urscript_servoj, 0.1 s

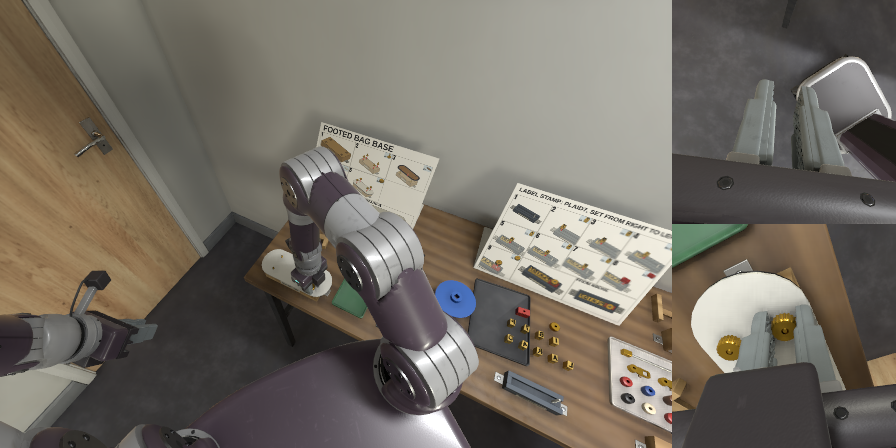R joints -12 51 24 98 -1 6 167, 402 -115 57, 0 0 -100, -44 90 0, 19. L joints 30 -3 27 131 55 28 58, 331 245 294, 30 -26 -92, -67 -74 -1, 18. Torso joints 857. Base. Head -23 53. Camera 10 -28 885, 56 -23 -80, -39 -92 0
servoj([-0.2135, 0.8888, 0.4261, 1.7186, -0.0190, 0.1103, 2.9205]) # right
rq_move(203) # right
servoj([0.5166, -0.0522, 0.4665, 2.2916, 0.9581, 0.4821, 1.0108]) # left
rq_move(206) # left
set_torso([0.857])
set_base([0.000, 0.000, 0.0000])
set_head([-0.3983, 0.9209])

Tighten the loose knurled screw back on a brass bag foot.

servoj([-0.2147, 0.8915, 0.4254, 1.7161, -0.0112, 0.1119, 2.9120]) # right
rq_move(219) # right
set_base([0.000, 0.000, 0.0001])
